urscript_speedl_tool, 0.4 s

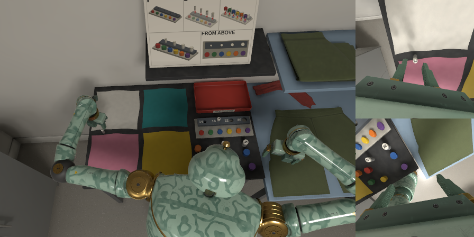R 429 977 323, 0 100 0, 96 0 -26, 110. L -395 1120 540, 0 100 0, 97 0 -26, 39. Base. Camera 1197, 0 89 46, 100 0 0

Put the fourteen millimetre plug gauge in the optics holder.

speedl(in_tool([0.000, 0.000, 0.000, 0.00, 0.00, 0.00]), a=5) # right
rq_move(0) # right
speedl(in_tool([-0.006, 0.006, 0.069, 0.00, 0.00, 0.00]), a=5) # left
rq_move(186) # left
set_base([0.000, 0.000, 0.000])
